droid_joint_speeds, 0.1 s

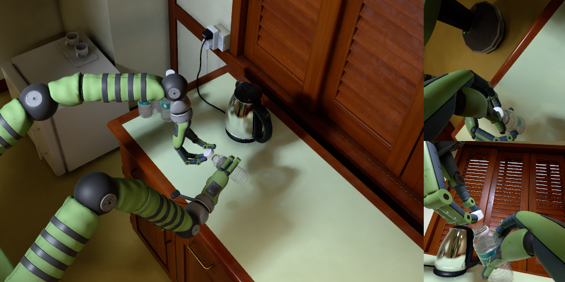R joints -28 67 -38 94 -7 -68 39, 857 -69 939, 74 45 -49, 59 -11 80, 48, tips 14 13 147, 23 77 144, 6 76 144. L joints -2 65 43 47 142 -77 16, 814 -22 1017, 58 -45 -68, 77 2 64, 28, tips 15 -20 147, 24 -62 144, 6 -64 143. Torso joints 450. Camera 161 -860 2317, 40 50 -76, 80 -60 3

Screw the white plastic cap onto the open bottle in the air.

[0.00, 0.00, 0.00, 0.00, 0.00, 0.00, 0.00, 0.71, 0.000, 0.000, 0.000, 0.000, 0.000, 0.000, 0.000, 0.000, 0.000, 0.02, 0.00, -0.01, 0.08, -0.02, 0.13, 0.05, 0.89, 0.000, 0.000, 0.000, 0.000, 0.000, 0.000, 0.000, 0.000, 0.000, 0.000]
